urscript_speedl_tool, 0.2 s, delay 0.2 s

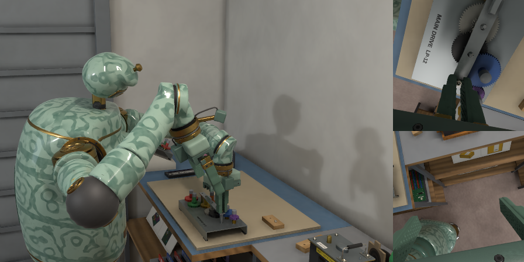R 29 364 1000, 39 91 14, 35 0 -94, 110. L 82 586 1346, 1 100 0, 87 -1 49, 8. Base. Camera 680, 0 24 97, 100 0 0

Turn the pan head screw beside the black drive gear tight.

speedl(in_tool([0.000, 0.000, 0.000, 0.00, 0.00, 0.00]), a=5) # right
rq_move(0) # right
speedl(in_tool([-0.004, 0.000, 0.000, -0.01, -0.01, -2.01]), a=5) # left
rq_move(202) # left
set_base([0.000, 0.000, 0.00])
